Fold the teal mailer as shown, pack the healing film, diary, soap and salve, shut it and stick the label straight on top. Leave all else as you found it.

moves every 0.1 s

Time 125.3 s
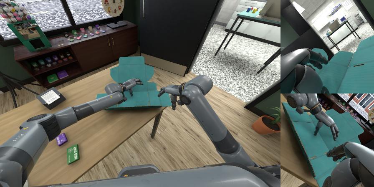C550 R540621339502600498441503581096t521491623i529608623m506611625r482609621e594612252 L489648386533588535439548437096t517513622i529394623m506393625r482393621e413591285 E494550

Rm500495500
hold
Lt505489503
hold
hold
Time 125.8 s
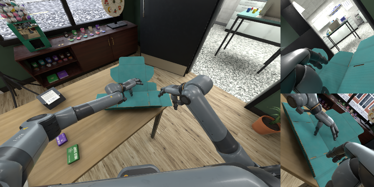C550 R540621339502600498441502581096t517487622i529606623m506607624r482607621e594612252 L489648386533588535439548437096t517513622i529394623m506393625r482393621e413591285 E494550

R500502513498501499500 L502514501502498496500
R500503524496503498500 L500513501502495496500
R499504537495504497500 L498510502502491497500
R498505547494505496500 L495508501501489498500
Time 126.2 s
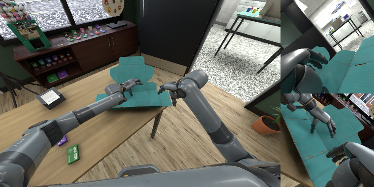C550 R540622347504600493444508583096t517487622i529606623m506607624r482607621e592610262 L488648385531588537443548433096t518509623i529394623m506393625r482393621e415598279 E494550

R498504552493505496500 L491505501501487498500t504494502
R498504553493505496500 L490503501501487498500t503497501
R498503553493505496500 L489500501501486499500t502500499
R498503553493506495500 L488498500500486500500t499504498
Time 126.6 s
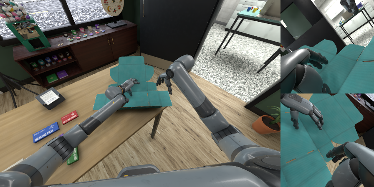C550 R538623369509598481451522585096t517487622i529606623m506607624r482607621e584603284 L483649385524588541457548423093t522504625i529394623m506393625r482393621e423610267 E494550

R497504552494506495500 L487496500499487501500t497507498
R497507550495505496500 L487496499499488501500t496508498
R498515544496504497500 L487497497500490500500
R500524536498503498500 L488499494500493500500t498503499
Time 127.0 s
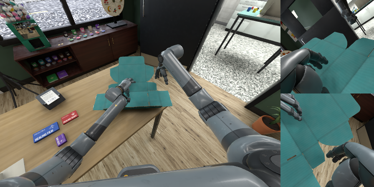C550 R537626387513595471459532585096t517487622i529606623m506607624r482607621e572591302 L478648384517589543469546417096t518511622i529394623m506393625r482393621e431616260 E494550

R500532525500502499500 L489502493500496501500t499501500
R499537516 L491503493
R500536507501500500500 L494507494
R501532501 L497508497
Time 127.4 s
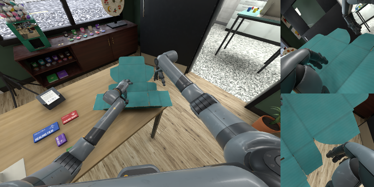C550 R537640397514594468461535585096t517487622i529606623m506607624r482607621e564588306 L473648381514589544473546415096t517513622i529394623m506393625r482393621e431617256 E494550

R500523498 L499507498
R500516497 L500508499499500500500
R501508495501499500500
R501502493502498501500
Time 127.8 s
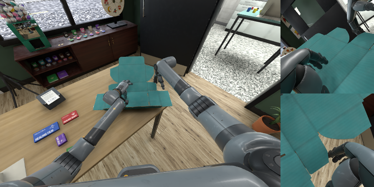C550 R537649396514594469461534585096t517487622i529606623m506607624r482607621e564590305 L473650381514589543473545415096t516512622i529394623m506393625r482393621e431617257 E494550

R502496491505496502500 Lt501502499
R503494488507494503500
R502494487508491505500
R500494487509489507500
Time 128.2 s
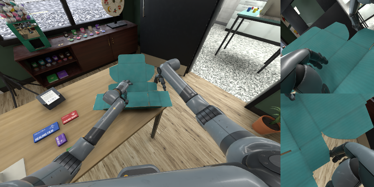C550 R538646392512597478454525585096t517487622i529607623m506607624r482607621e573597297 L473650381514590542473544415096t516512622i529394623m506393625r482393621e430617257 E494550

R497493487510488507500i500498501
R492492485509488507500
R487490483507488506500 Lt502502500
R482490483506489505500
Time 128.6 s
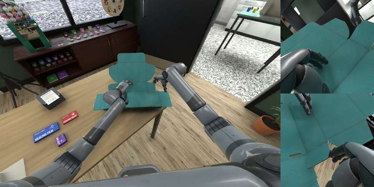C550 R535642386504600496437506577096t517487622i529606623m506607624r482607621e580603288 L473650381514589543472545415096t516512622i529394623m506393625r482393621e430617257 E494550

R478492486504492504500 Lt502502499
R474494489 L499507500
R471496491500501501500
R469499491500505501500 Lt502503499
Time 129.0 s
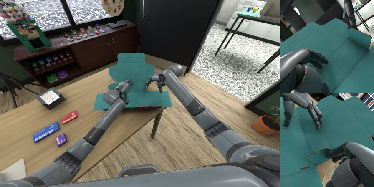C550 R525639380500600500432500574096t517487622i529604624m506607624r482607621e579606284 L473650381514590542472545415096t517512622i529394623m506393625r482393621e430617257 E494550

R470503491500508500500 Lt502503499
R471506493500510500500i500502499 Lt502505498
R473509498500513500500 Lt501507497
R475513503500514500500
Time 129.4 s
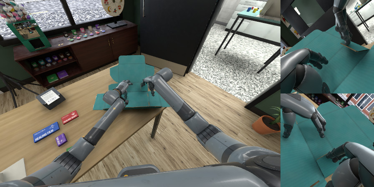C550 R512641377500600500445500583096t517487622i529603624m506607624r482607621e571610283 L473650381514589543472545415096t517512621i529394623m506393625r482393621e430617257 E494550

R478514506500515500500i500504498
R481514506501515500500i501505498
R486512505501512500500i501506498 Lt502505498
R491507503500508500500i500504498
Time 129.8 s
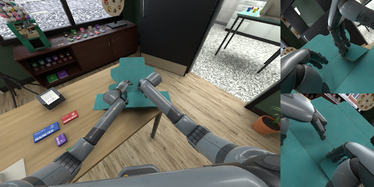C550 R504647379500600500463500593096t517487622i529604624m506607624r482607621e562611283 L473650381514589543473545415096t517513621i529394623m506393625r482393621e431617257 E494550

R495496498500504500500i500502499 Lt501504498
R497484491 Lt501504498
R499472484
R500464479
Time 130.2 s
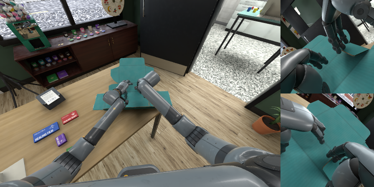C550 R503640376500600500467500594096t517487622i529606623m506607624r482607621e561612281 L473650381514589543473545415096t517513621i529394623m506393625r482393621e430617256 E494550

R502461477
R504461478 Lt501505498
R504469482
R503478487
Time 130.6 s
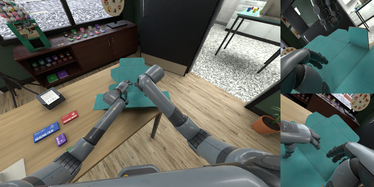C550 R504625367499600501467499594096t517487622i529606623m506607624r482607621e563613280 L473650381514589543473545415096t517513621i529394623m506393625r482393621e431617257 E494550

R501489493
hold
hold
hold
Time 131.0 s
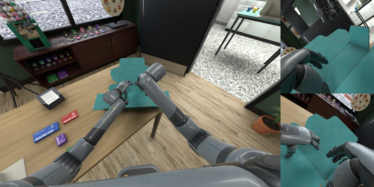C550 R504621365500600500467500594096t517487622i529606623m506607624r482607621e563613280 L473650381514589543473545415096t517513621i529394623m506393625r482393621e431617256 E494550

Lt500505498
hold
Lt500504498
hold
hold
Lt500505498
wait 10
R505501492500501500500
R512503482
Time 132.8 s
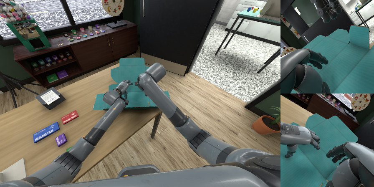C550 R505622363500600500467500595096t517487622i529606623m506607624r482607621e564614278 L473650381514589543473545415096t517513621i529394623m506393625r482393621e431617256 E494550

R519505471500502500500
R524507463
R527508458500502500500 Lt500504498
R528508456499503500500 Lt500505498
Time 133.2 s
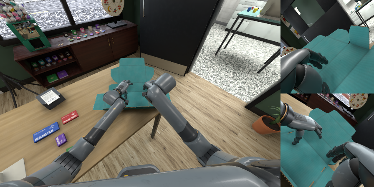C550 R513624351500600501469499595096t517487622i529606623m506607624r482607621e572618263 L473650381514589543473545415096t517513621i529394623m506393625r482393621e431617256 E494550

R528508455499503500500
R528508456499503500500
R527509458499503500500
R526511462
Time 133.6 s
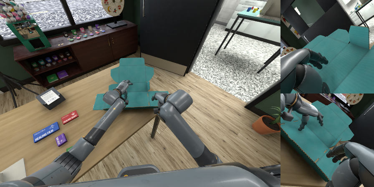C550 R526627332499600501474499597096t517487622i529606623m506607624r482607621e581618240 L473650381514589543473545415096t517513621i529394623m506393625r482393621e431617257 E494550

R522517471499502499500
R518523482
R514530494
R510533503500500500500 Lt501504498
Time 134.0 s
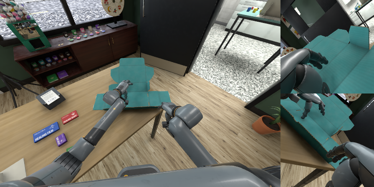C550 R536637321500600500476500597096t517487622i529606623m506607624r482607621e587614224 L473650381514589543473545415096t517513621i529394623m506393625r482393621e431617257 E494550

R508529510501499501500
R508521515501497501500 Lt501504498
R506510522502495500500 Lt500505498
R503501528503493500500
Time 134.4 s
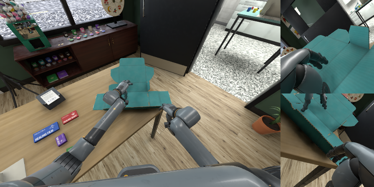C550 R539647327499600502472498596096t517487622i529606623m506607624r482607621e589613226 L473650381514589543473545415096t517513620i529394623m506393625r482393621e431617256 E494550

R498496532503493501500
R492495531503493501500
R485494527
R478493521502500501500
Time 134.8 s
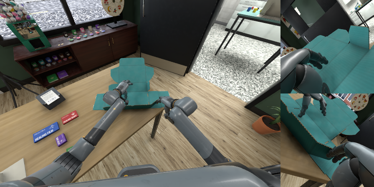C550 R536645340498600505463495593096t517487622i529606623m506606625r482607621e589615239 L473650381514589543473545415096t517514620i529394623m506393625r482393621e431617256 E494550

R472493515502505501500
R468495509501510500500
R467496505500514500500
R467498501500516500500i500502499
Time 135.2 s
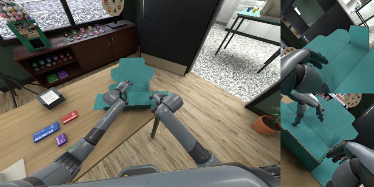C550 R523642345498600506476493597096t517487622i529605623m506607624r482607621e577620246 L473650381514589543473545415096t517514620i529394623m506393625r482393621e431617256 E494550

R468500497501515500500
R468501493501514500500e472505503
R470503489500511500500i500499500e487502507
R474506485500507500500e495500505
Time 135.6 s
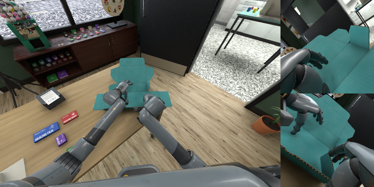C550 R510643342499600507497493600096t517487622i529606623m506607624r482607621e566622248 L473650381514589543473545415096t517515620i529394623m506393625r482393621e431617256 E494550

R480509482500501500500i500496501
R485509481499497500500i499495502
R491508484499496500500i499494502 Lt500503499
R495505489500496500500i499494502
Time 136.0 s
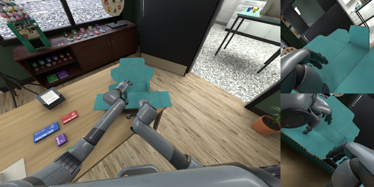C550 R503646335499600507497493600096t517487622i529603624m506607624r482607621e566622245 L473650381514589543473545415096t517515620i529394623m506393625r482393621e431617256 E494550

R497498499i499494502
R496489508
R495478515e494499523
R494470517i500500499e499496535
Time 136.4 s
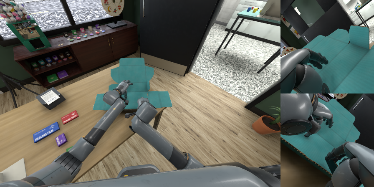C550 R501642336499600507494493600096t517487622i528596626m506607624r482607621e565622249 L473650381514589543473545415096t517515620i529394623m506393625r482393621e431617257 E494550

R496465517i501508498e497495535
R497465515i501510497e492496529
R498472512e496495525
R498480508e503493523
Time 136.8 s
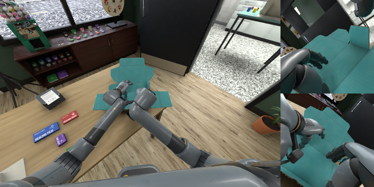C550 R500629342499600507494493600096t517487622i529604624m506607624r482607621e563620262 L473650381514589543473545415096t517515620i529394623m506393625r482393621e431617256 E494550

R500490504e504495514
hold
R500500501
hold
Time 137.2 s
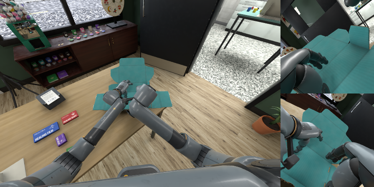C550 R499625344499600507494493600096t517487622i529602625m506607624r482607621e564619266 L473650381514589543473545415096t517515620i529394623m506393625r482393621e430617257 E494550

hold
hold
hold
hold
hold
hold
hold
hold
Lt500502499
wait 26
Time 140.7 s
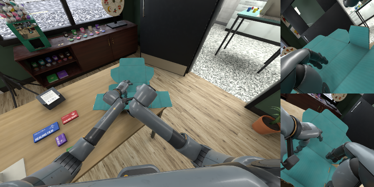C550 R499625344499600507494493600096t517487622i529602625m506607624r482607621e564619266 L473650381514589543473545415096t517515620i529394623m506393625r482393621e431617256 E494550

R501500511501497500500
R503500523501493500500
R506500536502490500500
R508500545504487501500
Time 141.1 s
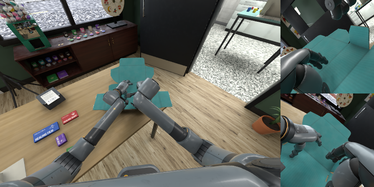C550 R501625355498600509482490598096t517487622i529602625m506607624r482607621e566617270 L473650381514589543473545415096t517515620i529394623m506393625r482393621e431617257 E494550

R509500550504485501500
R509501552505485501500
R507505548506487502500
R504512541507489503500
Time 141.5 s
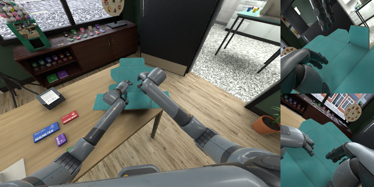C550 R504626376493599515463483591096t517487622i529602625m506607624r482607621e570611280 L473650381514589543473545415096t517515620i529394623m506393625r482393621e431617256 E494550

R497525528509492504500
R491537516511496505500 L498503499500500500500
R487544506513499506500 L496498499498500501500
R487543501513500506500 L493490499495500502500
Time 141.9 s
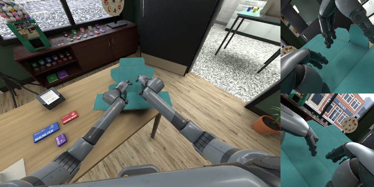C550 R500642383485594530460466585096t517487622i529602625m506607624r482607621e568614277 L472649380513591540472542414096t517516620i529394623m506393625r482393621e430617256 E494550

R488536497511500505500 L487480501491500503500t500501500
R491526496509500504500 L481476502487501504500t500497502
R495515497506500503500 L474478504484500506500
R498509498 L469481507482500506500
